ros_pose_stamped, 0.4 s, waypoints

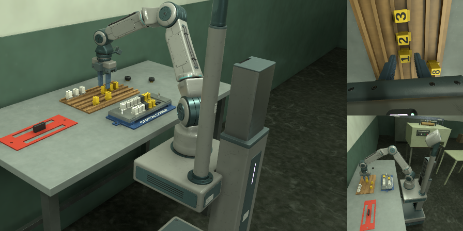R 595 -59 57, 0 0 -100, -100 -1 0, 36. Base. Camera -621 1141 723, 51 -75 -43, -81 -59 7
pose: {position: {x: 0.5947, y: -0.0595, z: 0.0571}, orientation: {x: -0.709, y: 0.705, z: -0.001, w: 0.002}}
gripper: {position: 0.0357}
base: {forward: 0.0000, left: 0.0000, turn_left: 0.000}

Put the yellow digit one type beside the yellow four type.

pose: {position: {x: 0.5941, y: -0.0596, z: 0.0440}, orientation: {x: -0.709, y: 0.705, z: -0.002, w: 0.002}}
base: {forward: 0.0002, left: 0.0000, turn_left: 0.000}
